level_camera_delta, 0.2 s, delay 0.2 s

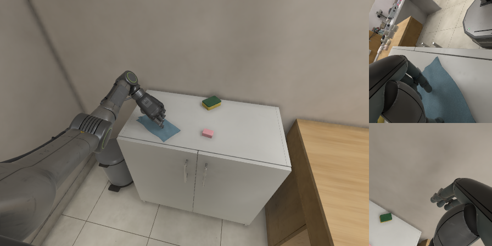R 179 -117 546, 0 100 0, 22 0 98, 114, tips 18 -13 147, 25 124 148, 5 125 149, -15 125 145, -33 123 122. L -140 658 663, 21 95 23, -72 -1 69, 33, tips 17 -20 148, 18 -92 149, 7 -52 88, -11 -48 78, -25 -46 71. Head 13 45. Camera 681, 0 71 71, 100 0 0

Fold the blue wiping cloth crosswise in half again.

R500500500 L501506501t500500500i500500500m500500501r500500500l500500500
